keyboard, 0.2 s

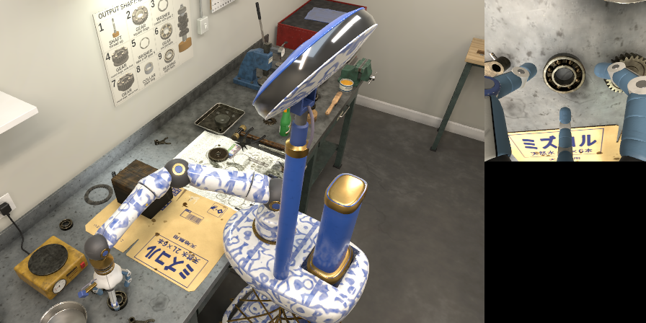R -416 1198 693, -1 100 -1, -37 1 93, 81, tips 0 -48 146, 42 25 146, -42 24 147. Base. Camera 1248, 1 66 75, 100 -1 0

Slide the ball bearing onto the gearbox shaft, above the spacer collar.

> d1 f20 x9 thumb 0 4 0 index -3 -2 0 middle 3 -2 0
